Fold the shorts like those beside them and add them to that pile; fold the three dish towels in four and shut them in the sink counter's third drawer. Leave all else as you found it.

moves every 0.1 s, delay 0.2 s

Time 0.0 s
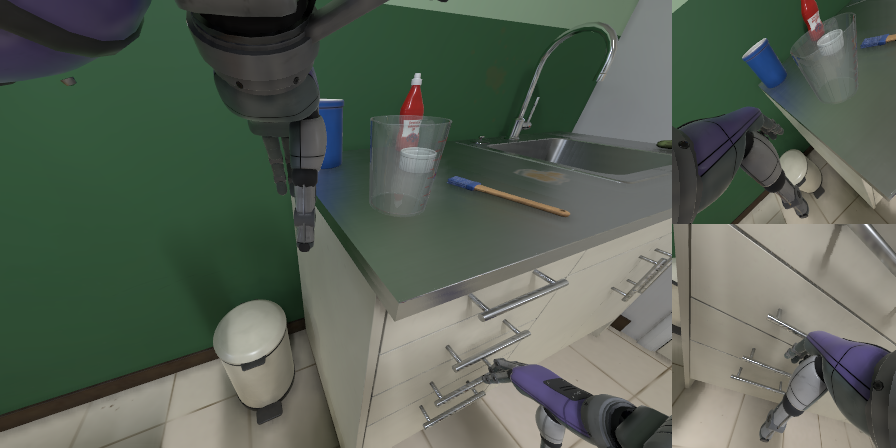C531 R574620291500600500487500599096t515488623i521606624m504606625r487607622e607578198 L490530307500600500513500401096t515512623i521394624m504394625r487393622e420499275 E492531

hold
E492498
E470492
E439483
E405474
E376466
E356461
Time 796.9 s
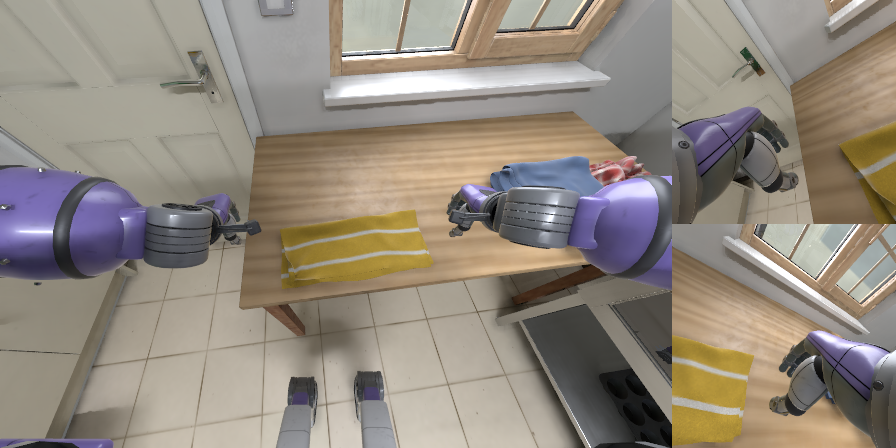C557 R565607320501600507524493597041t515519625i521575626m504575626r487575622e620536256 L443609316496599509535510407041t515481624i521425625m504424625r487424621e385534273 E500557

B491535454
B491536452
B490538450
B490538449
B490539448
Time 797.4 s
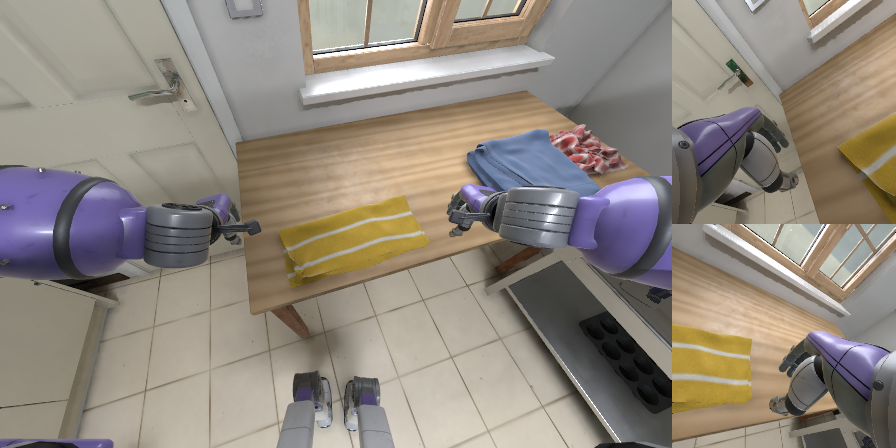C557 R565607320501600506524493597041t515519625i521575626m504575626r487575622e620536256 L443609316496599509535510407041t515481624i521425625m504424625r487424621e385534272 E500557

B489541446
B489542445
B489541446
B489541446
B489541446
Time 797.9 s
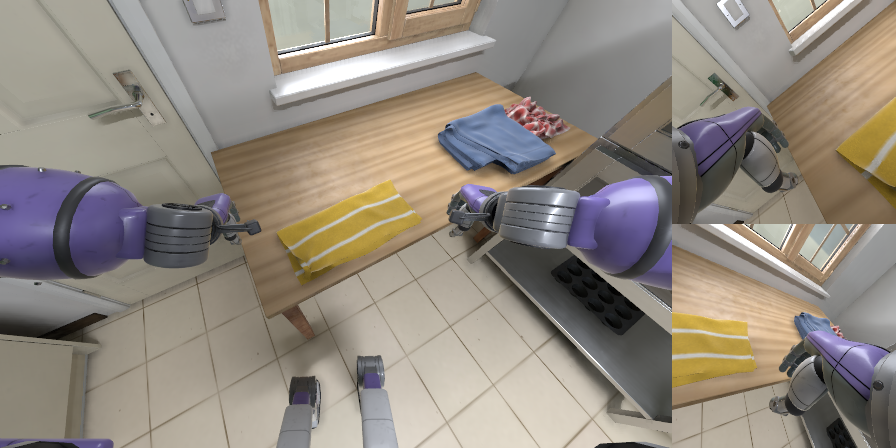C557 R565607320501600507524493597041t515519625i521575626m504575626r487575622e621536256 L443609316496599509535510407041t515481624i521425625m504424625r487424621e386534273 E500557

B490540446
B490538449
B490538450
B491537452
B491536453
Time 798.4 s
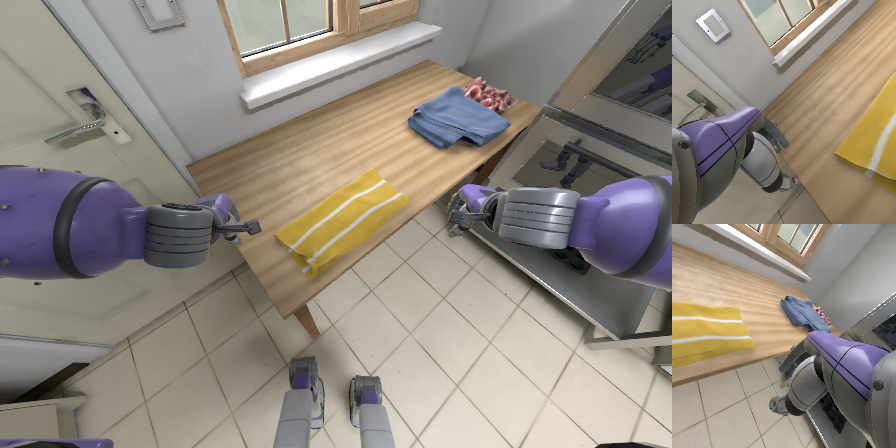C557 R565607320501600507524493597041t515519625i521575626m504575626r487575622e620536256 L443609316496599509535510407041t515481624i521425625m504424625r487424621e385534273 E500557

B491533456
B491531459
B492529461
B493526464
B494523469
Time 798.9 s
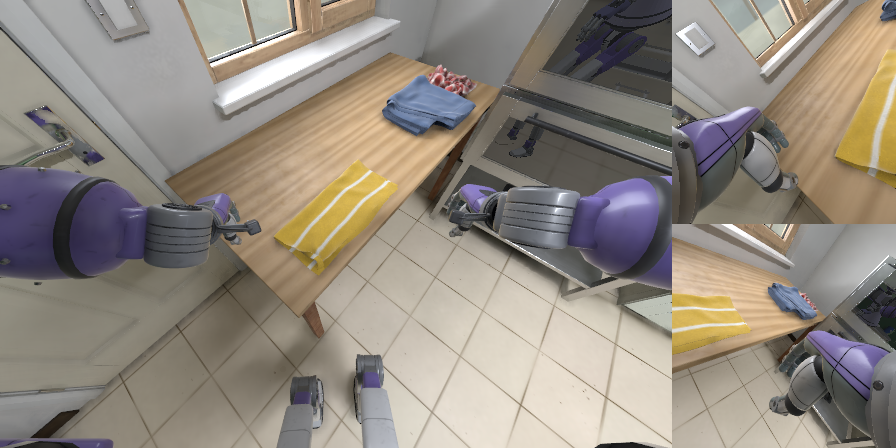C557 R565607320501600507524493597041t515519625i521575626m504575626r487575622e620536256 L443609316496599509535510407041t515481624i521425625m504424625r487424621e385534273 E500557

B494521472
B494518476
B495515480
B497512484
B498509488
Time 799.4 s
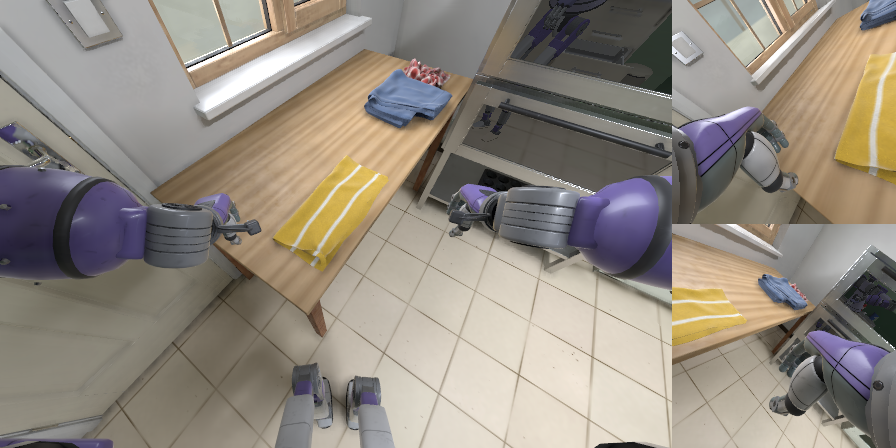C557 R565607320501600507524493597041t515519625i521575626m504575626r487575622e621536256 L443609316496599509535510407041t515481624i521425625m504424625r487424621e386534273 E500557

B498506492
hold
hold
hold
hold
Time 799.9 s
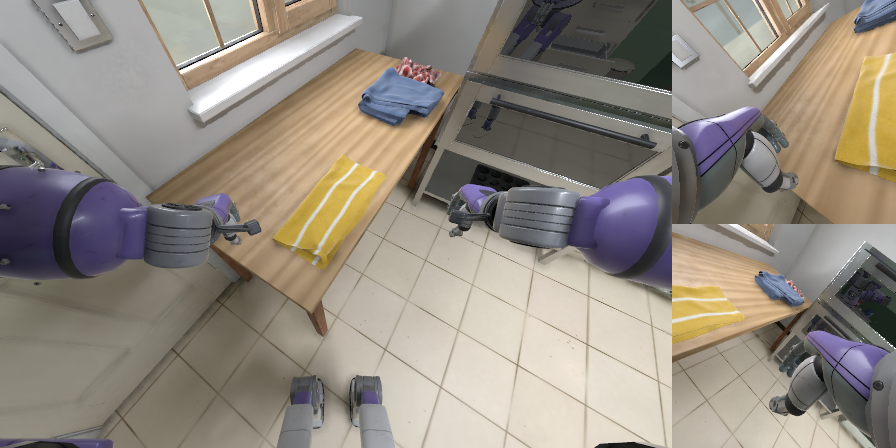C557 R565607320501600507524493597041t515519625i521575626m504575626r487575622e620536256 L443609316496599509535510407041t515481624i521425625m504424625r487424621e385534273 E500557

hold
hold
hold
hold
R493502504500501501500t500498500i500502500m500502500r500502500 L506502507500504499500t500503500i500498500m500499500r500498500
R486504508t500499500 L511504514499508499500m500498500
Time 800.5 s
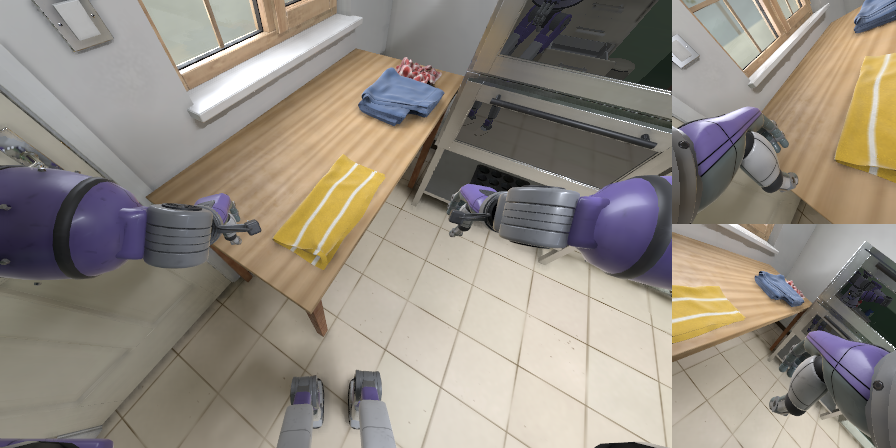C557 R565607320501600506524493597041t515519625i521575626m504575626r487575622e620536256 L443609316496599509535510407041t515481624i521425625m504424625r487424621e385534273 E500557

R482505510500502501500t500496500i500504500m500504500r500504500 L514505518499511499500t500504500i500497500m500497500r500497500
R482505511500502502500t500499500i500501500m500501500r500501500 L514504518499511499500
R483504510t500496500i500504500m500504500r500504500 L514503517499510498500t501503500i500497500m500497500r500497500
R483504509500501502500t500499500i500501500m500501500r500501500 L514503517499510498500
R483504509500502502500t501496500i500504500m500504500r500504500 L514504517499510498500t500504500i500497500m500497500r500496500e508496510
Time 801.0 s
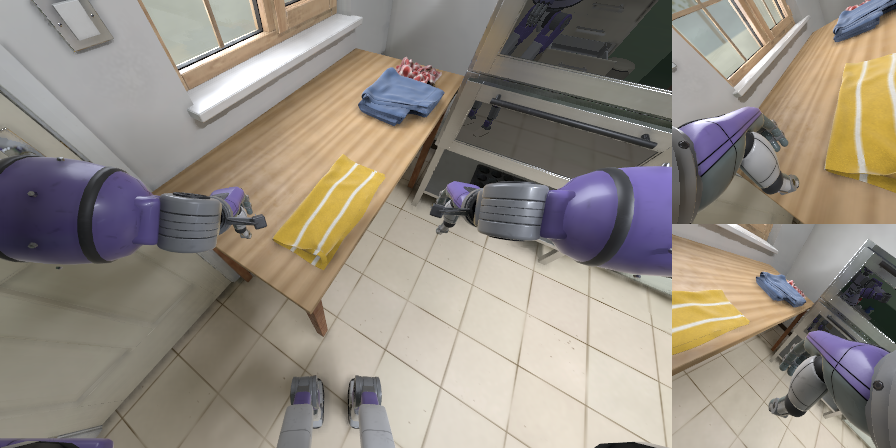C557 R557610325499600506527494596047t515516625i521578626m504578626r487578622e615538266 L449611323499600508520508402048t514485624i521422625m504421626r487421621e388533276 E500557

R483505510t501498500i500501500m500501500r501501500 L514505517499510498500t500502500r500498500
R483505510500502501500t500495500i500504500m500504500r501504500 L513504517499510498500t500504500i500496500m500496500r500497500
R482504509500502502500t500498500i500502500m500501500r500502500e486503518 L514504517499510498500t500502500i500498500m500498500
R482504509t500495500i500505500m500504500r500505500e487502517 L514504517499510499500t500504500i500496500m500496500r500496500
R483504510500501502500t500498500i500502500r500502500e486504516 L514504517499510499500t500502500i500498500m500498500r500498500
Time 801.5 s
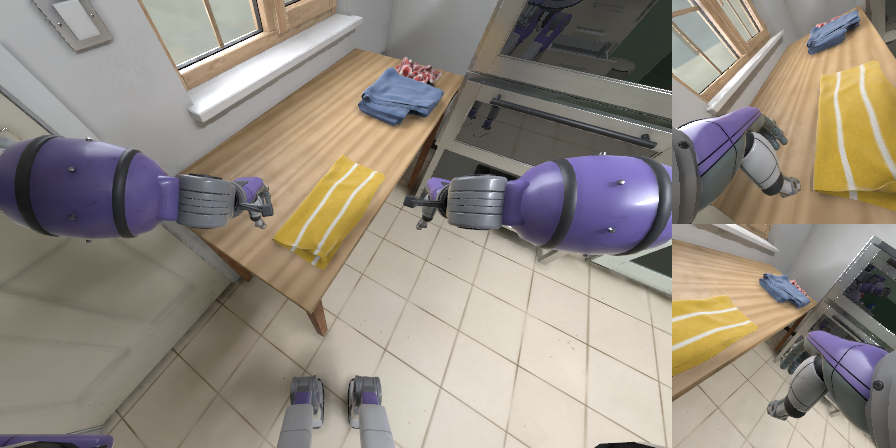C557 R548612330496600506530495595056t515511625i521582626m504582626r488583622e609541276 L456613332504600505502505400057t515489624i521417625m504417626r487417621e392532282 E500557

R483505510500502502500t500496500i500504500m500505500r500504500e486506515 L514505517499510498500t500504500i500496500m500496500r500496500
R483504510500502502500t500497500r500503500e486505514 L514504518500511498500t500502500i500498500m500498500r500498500
R483504510t500496500i500504500m500504500r500504500 L513504518500510498500t500504500i500496500m500496500r500496500
R483505510500502501500t500496500i500504500m500503500r500504500 L514504517499510498500t500502500i500498500m500498500r500498500
R483505510501502502500t500496500m500503500 L514505517499510498500t500504500i500496500m500496500r500496500
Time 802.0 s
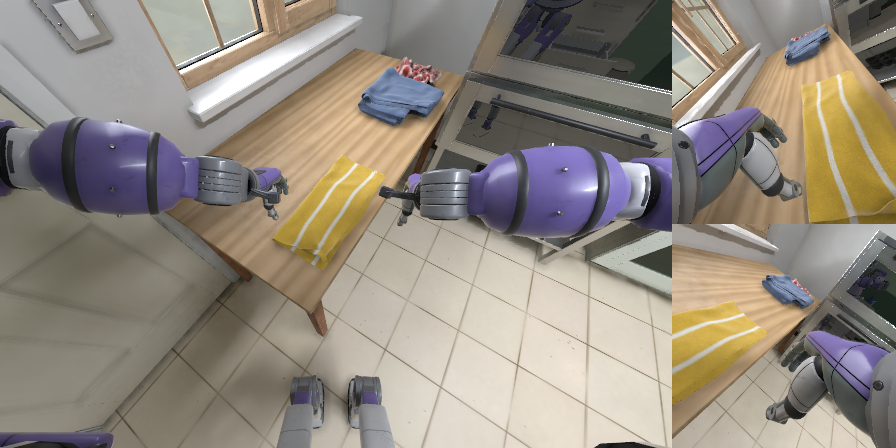C557 R539614335493600506533496594066t515507625i521587626m504587626r488588622e601544284 L464616341507600503483504402065t515493624i521413625m504413625r487413621e398531287 E500557

R483505509501502502500t500496499i500504499m500504499r500504500 L514505517499510499500i500498500m500498500r500498500
R483504509500501502500 L513504517499510499500t500504500i500497500m500496500r500496500
R483504510500501502500t500496500i500504500m500504500r500504500 L513503517499510498500m501498500r500498500e515501511
R482504510500502502500 L514504517499510498500t500504500i500496500m501497500r500496500e515504510
R482504510t500499500i500501500m500501500r500501500 L514505517499510499500t500502500m500498500r500498500e517504511
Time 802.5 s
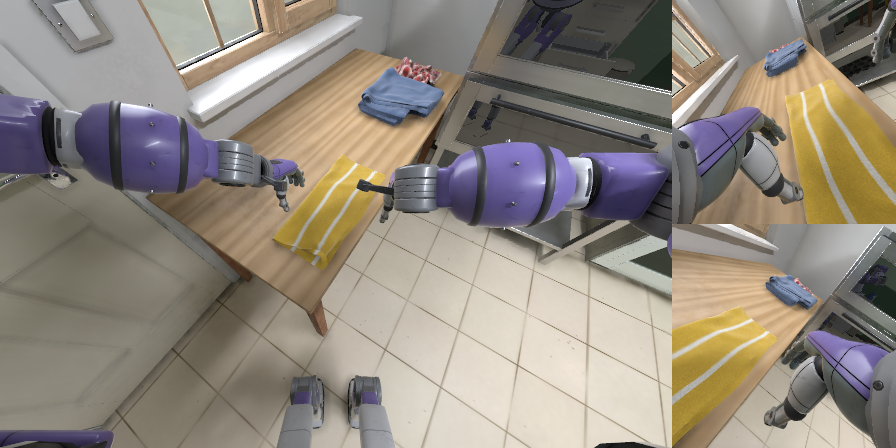C557 R530617340491599507536497593077t515501624i521593625m504593625r488593622e593547290 L471618350509600499465502406075t515498624i521408626m504408626r487408622e406530294 E500557

R483504510500502501500t500498500i500502500m500502500r500502500 L514504517499510499500t500503500i500496500m500496500r500496500e520500512
R484505509500502502500t500496500i500503500m500504500r500504500 L514505517499510498500t500502500e523498513
R483504509 L514503519500510498500t500504500i500497500m500496500r500496500e524500512
R483505509500501502500i499502500 L514504519500510499500r500498500e519511509
R483504510500502502500t500498500i499502500m500502500r500502500 L514504518499510499500t500503500i500497500m500497500r500497500e512525504
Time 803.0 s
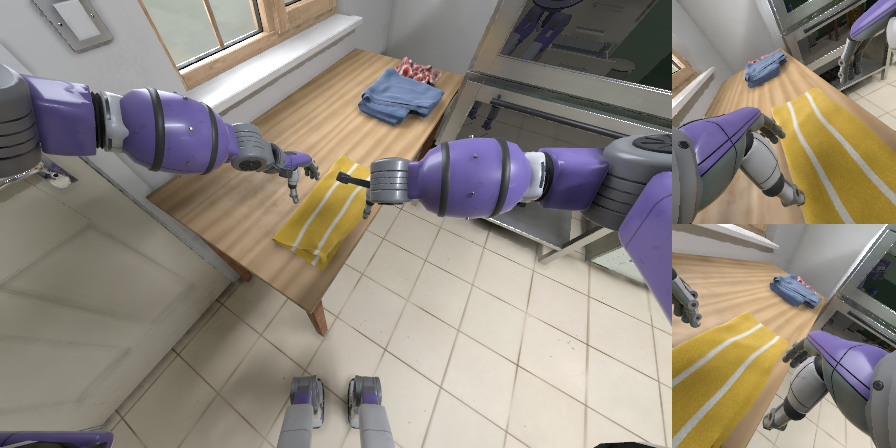C557 R521619345488599507539498592086t515496624i522597626m504597625r487598622e584550295 L479621359512599494448501414084t515502624i521403626m504403626r487403622e417530300 E500557

R484506509 L513506515499510498500e510532501
R489507507501501501500i500501500 L508507509e508524500
R495512503 L505512502e506515500
R498514501 L503513499500501500500e505510501
R498514501 L502513500e505509501
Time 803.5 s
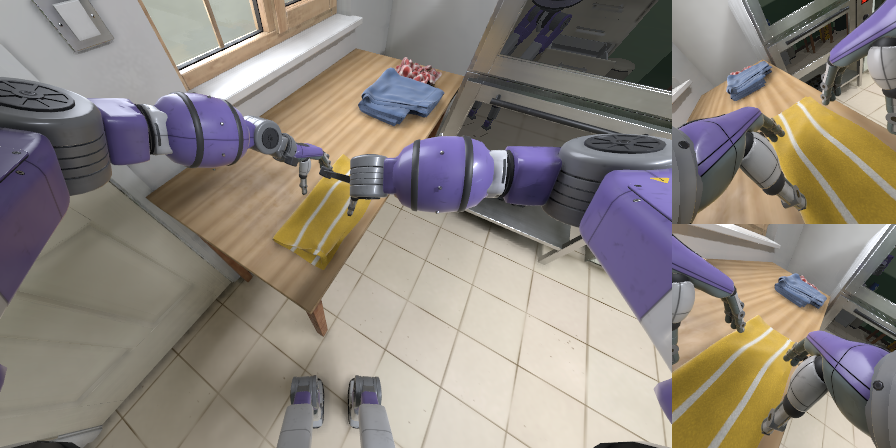C557 R513623350486599507541499591092t515493624i521600626m504600625r487600622e577553297 L485625366513599491437502423091t515506624i521400626m504400626r487400622e423543301 E500557

R498513502 L502512500e505509500
R498513501 L502513499
R497513501 L502512500
R497515501e493505501 L502514499
R498514502 L503512500
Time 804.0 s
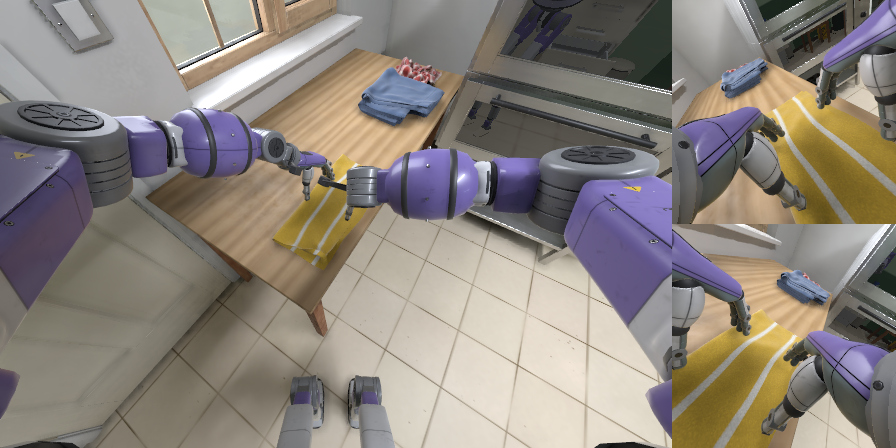C557 R512631350486599507541499591092t515493624i521600626m504600625r487600622e575557297 L486631366513599491436501423091t515506624i521400626m504400626r487400622e425548301 E500557

R498512501 L502512499
R499508501 L501508499
R500503500
hold
hold
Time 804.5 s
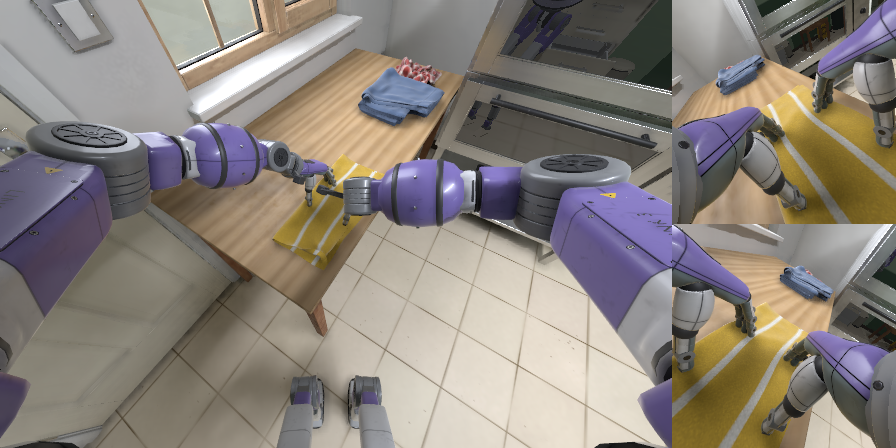C557 R511635351486599507541499591092t515493624i521600626m504600625r487600622e572559297 L487636366513599491436502423091t515506624i521400626m504400626r487400622e427551301 E500557

R498500501 L498500502
R497501502501500499500 L497500503
hold
hold
hold
